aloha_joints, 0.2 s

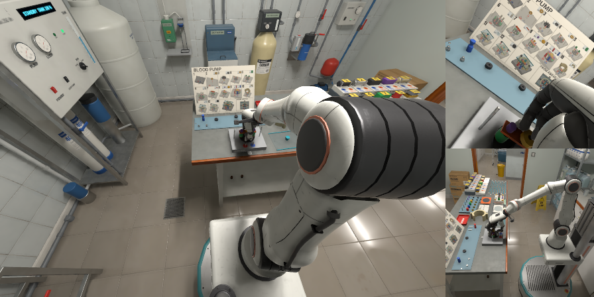R joints 10 1 126 24 17 -40, 598 -48 87, 7 -1 -100, 100 1 7, 16, tips 25 40 154, 25 94 157, 9 62 105, -14 57 94, -31 56 85. Torso joints 459. Base. Camera 16 148 671, 63 -7 -77, -11 -99 0
[0.179, 0.010, 2.204, 0.420, 0.291, -0.698, 0.12, 0.025, 0.040, 0.154, 0.025, 0.094, 0.157, 0.009, 0.062, 0.105, -0.014, 0.057, 0.094, -0.031, 0.056, 0.085, 0.459, 0.000, 0.000, 0.000]

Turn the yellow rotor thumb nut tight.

[0.245, 0.032, 2.179, 0.513, 0.328, -0.856, 0.12, 0.024, 0.040, 0.154, 0.024, 0.093, 0.156, 0.009, 0.062, 0.105, -0.014, 0.057, 0.094, -0.030, 0.056, 0.084, 0.459, 0.000, 0.000, 0.000]
